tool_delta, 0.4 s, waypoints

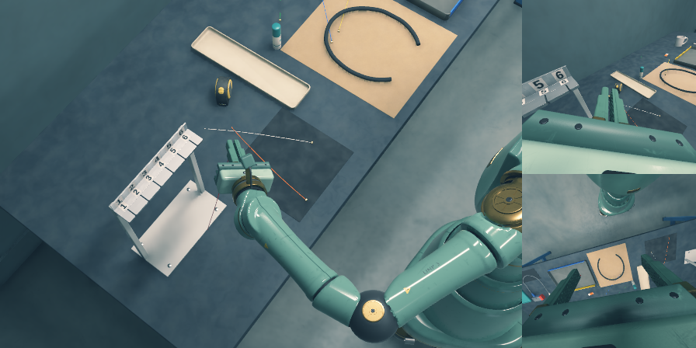R 456 1065 920, 0 100 0, -64 0 -77, 110. L -117 1298 663, -27 31 91, 93 34 16, 5. Base. Camera 1644, -4 91 42, 100 4 0

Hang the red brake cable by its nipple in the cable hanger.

R500500500 L471388447536505461495 B500500500
